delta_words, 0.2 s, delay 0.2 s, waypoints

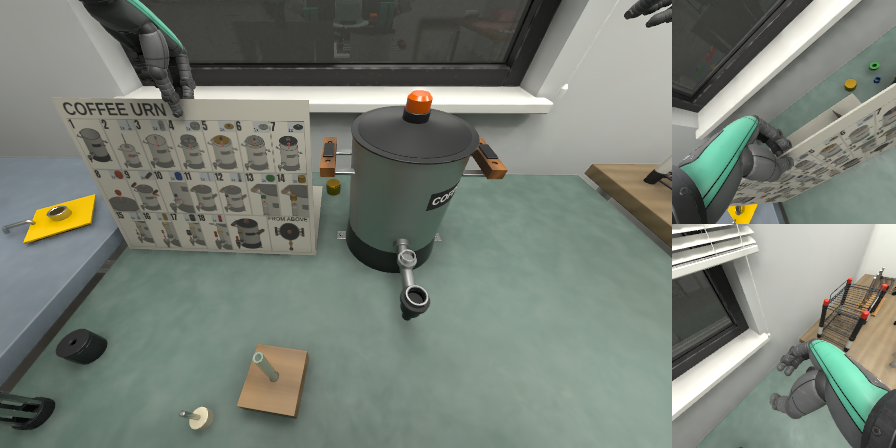R 394 34 401, -33 77 55, 91 11 40, 35, tips 15 22 125, 24 71 126, 7 72 125, -10 40 66, -21 39 60. L -255 148 404, -1 96 -27, -3 -27 -96, 0, tips 16 -41 124, 25 -53 125, 6 -53 125, -9 -41 57, -21 -40 52. Base. Head 2 30. Camera 1169, -1 72 69, 100 1 0

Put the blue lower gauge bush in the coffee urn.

R left 1 up 1t500500500i500500500m500500500r500501500l500500500 L left 1 up 8 near 29 tipaway 0t503473487i496514494m500513494r500500500l500500500 B500500499
